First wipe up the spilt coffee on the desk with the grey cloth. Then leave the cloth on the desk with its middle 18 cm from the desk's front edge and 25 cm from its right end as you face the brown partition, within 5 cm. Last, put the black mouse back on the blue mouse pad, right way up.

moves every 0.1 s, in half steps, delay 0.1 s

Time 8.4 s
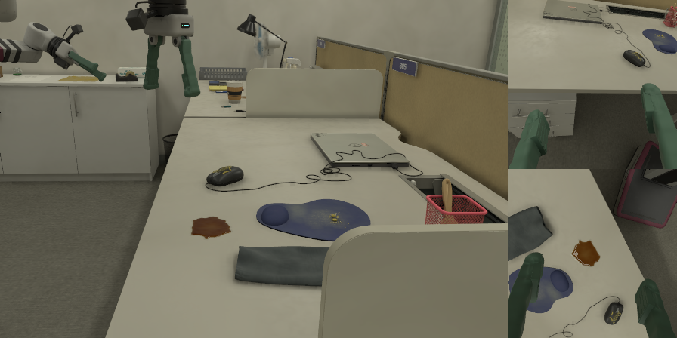C519 R463536452500600500425500566100e462463395 L382547606586550490510464407100e305521560

hold
R510506497501504497500
R523516491502510496493
R540530485503520493500
R558542480504528491493
R567548476505530488500
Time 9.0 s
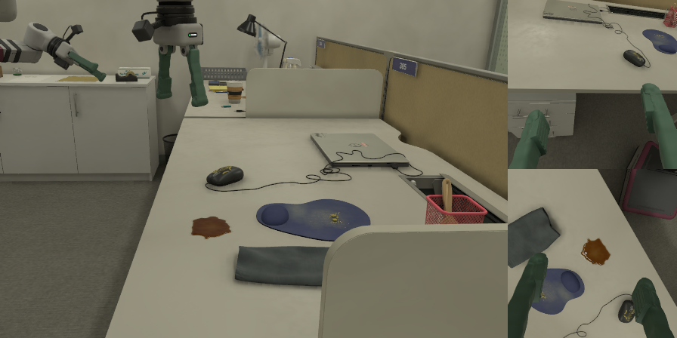C519 R469541450504600502433501574092e461462395 L382548606586550490510464407100e305521560

R571552474505532488495
R573552473503534486500
R573550473503534486495
R571550474505534485500
R572552476505534485495
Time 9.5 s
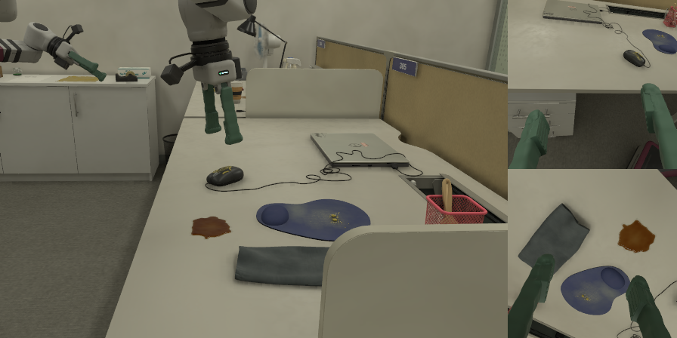C519 R489555442515599503459504591080e458479390 L382547606586550490510464407100e305521560

R572552476503534486500
R574550475503532486494
R574550475505532485500
R571550474505534485495
R569550475505534485500
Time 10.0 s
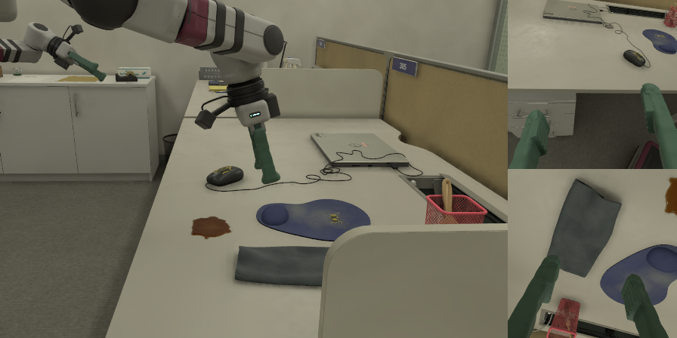C519 R508569435527596500490502599068e455496393 L382547606586550490510464407100e305521560

R567552479503530486500
R552548486501520490500
R531538493501510495500
R515522498
R505508501
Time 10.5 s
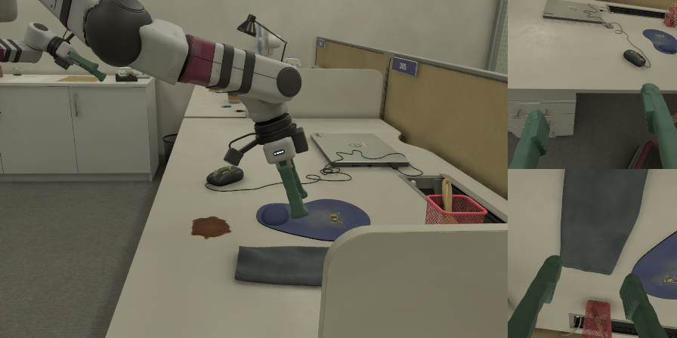C519 R521582431534594497510500600066e456508402 L382548606586550490510464407100e305521560

hold
hold
hold
R500504500 L500504500
R500518500e500518500 L500516500e500518500
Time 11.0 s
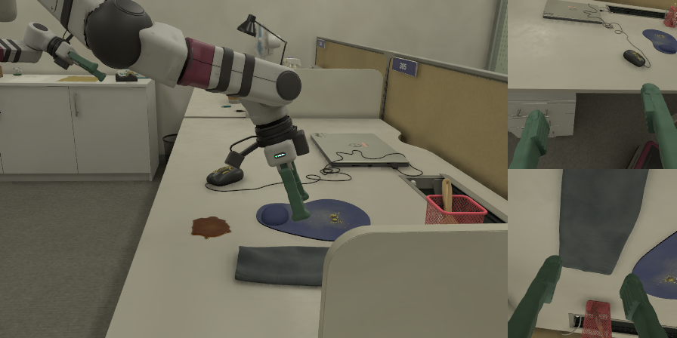C519 R522582431535594497509500600066e456509402 L382548606586550490510464407100e305521560

R500534500e500534500 L500534500e498536501
R500544500e500544500 L500546500e500544500
R500552500e499548505 L500552500e503546498
R500548500e499546503 L500548500e502542499
R500540500e500540500 L500540500e500540500
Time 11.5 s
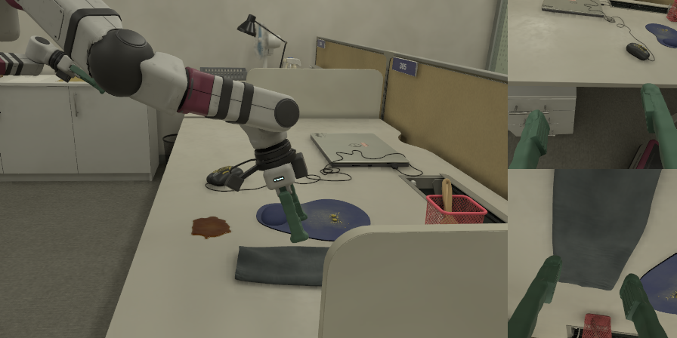C519 R522594431534594497509500600066e456519403 L382559606586550490510464407100e305530560

R500538500e500540500 L500540500e500540500
R500538500e500540500 L500538500e500540500
R500536500e502538499 L500536500e498538501
R500526500e501530495 L500526500e495534503
Re501516495 Le497520502
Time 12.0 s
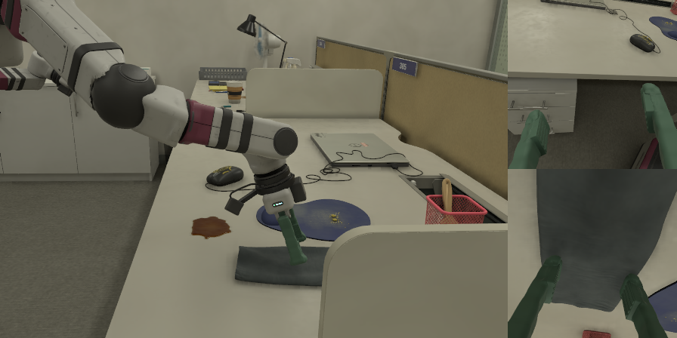C519 R522604431534594497509500600066e456530403 L382569606586550490510464407100e305541560

hold
hold
hold
hold
hold
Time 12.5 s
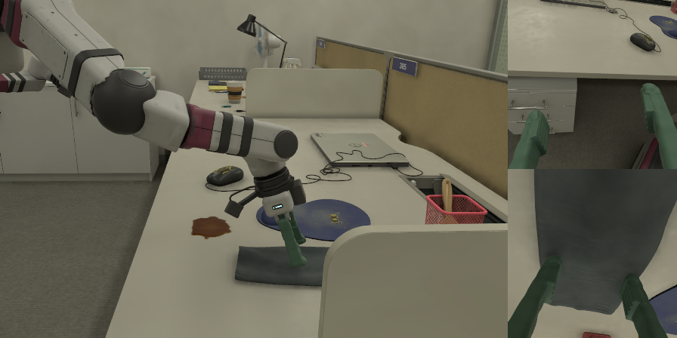C519 R522605431535594497509500600066e456531402 L382570606586550490510464407100e305543560

R503506501
R503510501
R503510501
R504510500
R504510500
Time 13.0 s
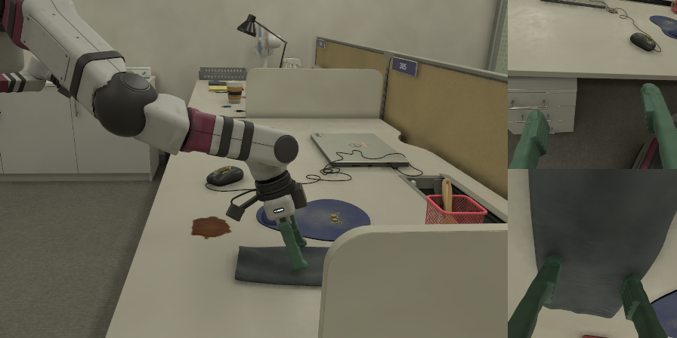C519 R522607431534594497509500600066e456533403 L382570606586550490510464407100e305543560

R504510500
R503512498
R502512499
R503510501
R500500500
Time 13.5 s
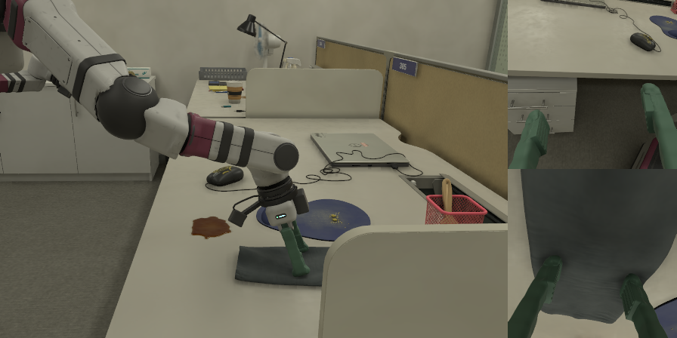C519 R523609431535594497509500600066e456534405 L382570606586550490510464407100e305543560

hold
hold
hold
hold
hold
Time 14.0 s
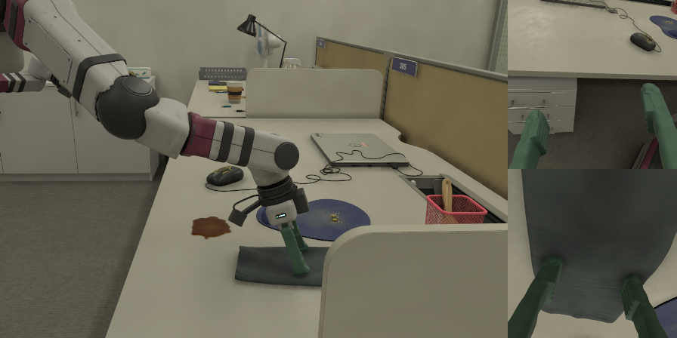C519 R523609431535594497509500600066e456534405 L382570606586550490510464407100e305543560

R502504499500500500490
R502508499500500500490
R504510500500500500490
hold
R502508499500500500490
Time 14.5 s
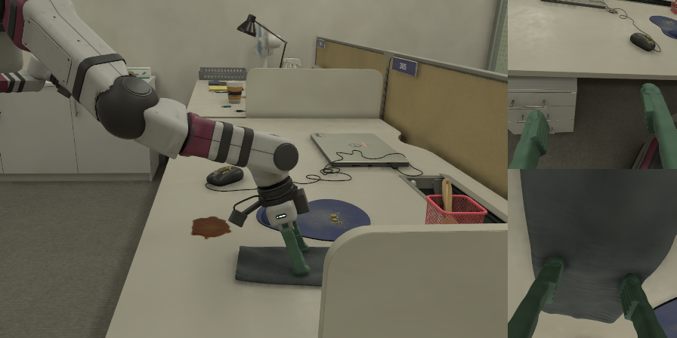C519 R524609431535594497509500600059e456534406 L381570606586550490510464407100e305543560

R501508497500500500490
R501508497500500500490
R501508497498500501490
R502508499499500503490
R500508500501500502490
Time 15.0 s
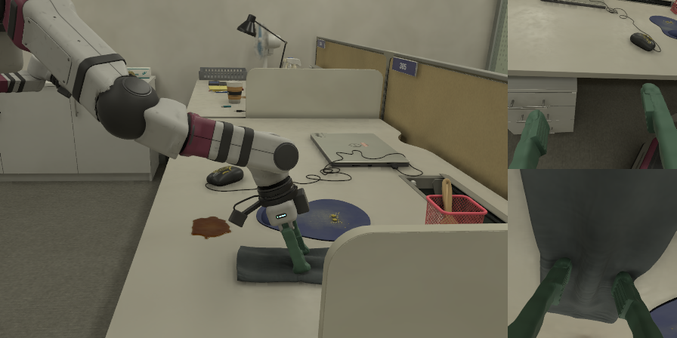C519 R524609431535594497509500600045e456534406 L382570606586550490510464407100e305543560

R499508498500500500490
R501508497500500500490
R501508497500500500490
R502508499500500500490
R502508499500500500490
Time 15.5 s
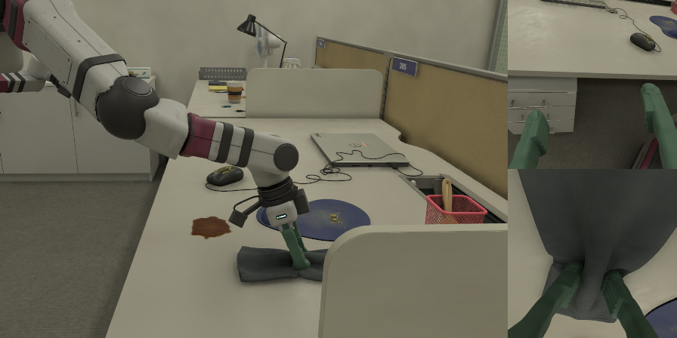C519 R524609431535594497509500600020e456534406 L382570606586550490510464407100e305543560

R500506500500500500492
R499506498501500502493
R501506497499500503495
R501504497498500501495
hold
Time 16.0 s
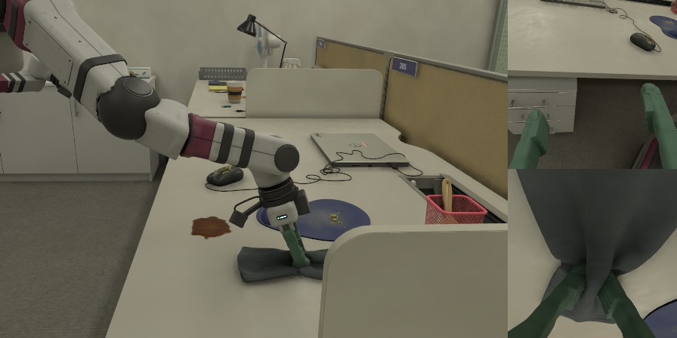C519 R524609431534594497509500600008e456535406 L382570606586550490510464407100e305543560

hold
R493488504501496502500
R483470510501492502500
R460456523502486503500
R435454536503480505500
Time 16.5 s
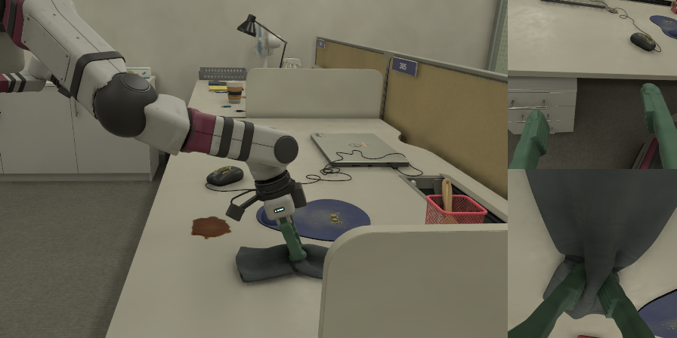C519 R521605432534594499505500600007e456533403 L382570606586550490510464407100e305543560

R415470546503478505500
R408490552501478506500
R404500554501478506500
R406502553504478507500
R416510547504482507500
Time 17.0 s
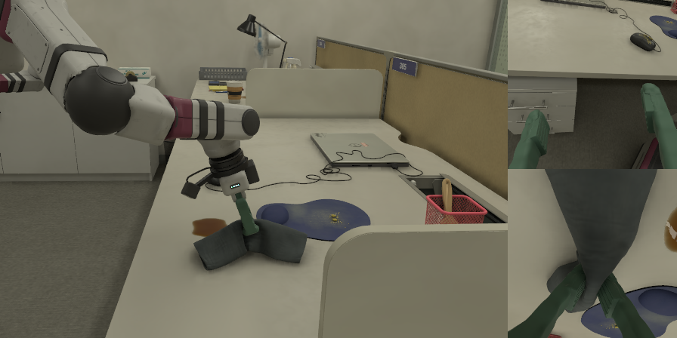C519 R497600446530595507485498599007e450530394 L382570606586550490510464407100e305543560

R430518539503484505500
R447528532
R460532523499496503500
R471532517
R479530512
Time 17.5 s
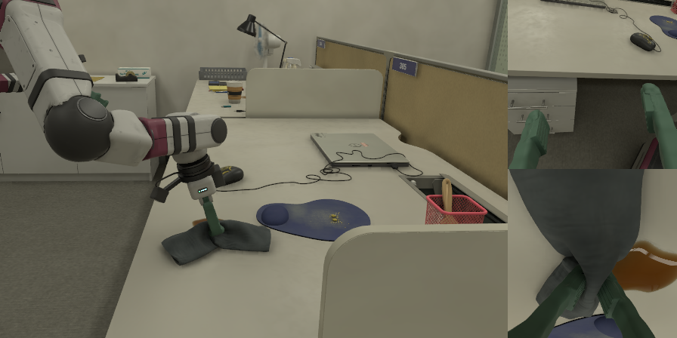C519 R482606454526596511476496597007e442540396 L382570606586550490510464407100e305543560

R489518504
R496506500
hold
hold
R501506502
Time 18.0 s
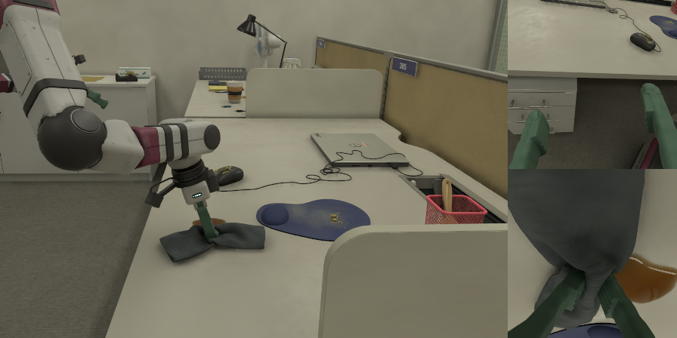C519 R480609456526596511476496597007e439543398 L382570606586550490510464407100e305543560

R500506516
R501506532
R501506546
R501504553
R500502556
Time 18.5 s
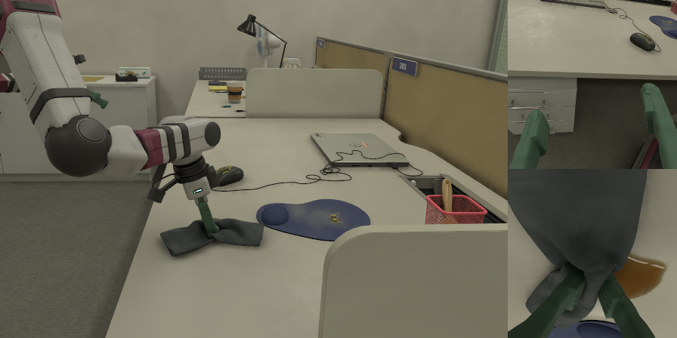C519 R480609463526596510476496597007e439547403 L382570606586550490510464407100e305543560

R502502555 L503500501
R502502555
R500502556
R500502556
R502502555
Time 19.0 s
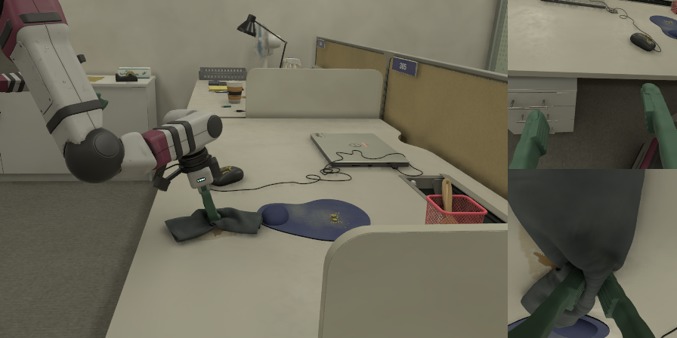C519 R479609477526596510476496597007e439555416 L382570606586550490510464407100e305543560

R500502556
R497502553503498501500
R487502540505496504500
R478504525505494504500
R472506512505496504500 L500500500
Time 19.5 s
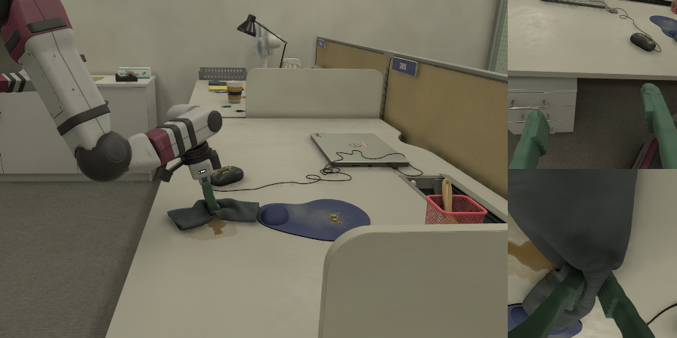C519 R478609489524596512475494597007e438559428 L382570606586550490510464407100e305543560

R470508501503498505500
R472510489502498503500
R477510477
R489512462497502499500
R499514447493506497500
